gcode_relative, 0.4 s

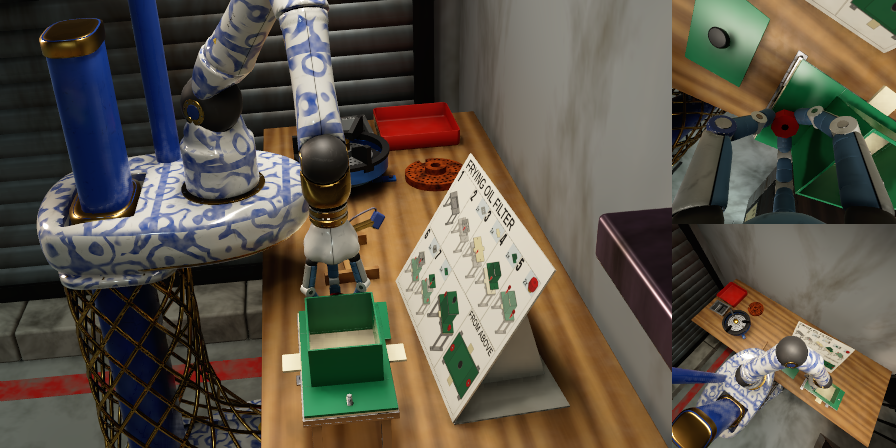R 251 -326 161, 1 0 -100, 0 -100 0, 25, tips 0 -20 145, 18 11 146, -17 11 145. Base. Camera 222 -1475 939, 3 87 -49, 100 -7 -6

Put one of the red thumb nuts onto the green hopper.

G91 G1 X-0.5 Y0.2 Z-3.1 A0.0 B0.0 C0.0 S9.9
